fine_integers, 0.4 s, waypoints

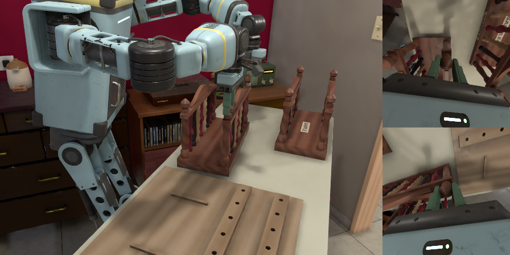R 460 -217 230, 0 0 -100, -36 -93 0, 28. L 564 125 230, 0 0 -100, 86 -51 0, 28. Base. Camera 373 -1125 585, -3 91 -42, 100 4 2
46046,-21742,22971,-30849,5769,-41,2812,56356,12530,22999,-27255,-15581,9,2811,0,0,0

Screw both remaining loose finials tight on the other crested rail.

46050,-21659,22763,-25131,18835,-55,0,56485,12606,22891,-31381,-1927,-120,13,-6,-1,-3
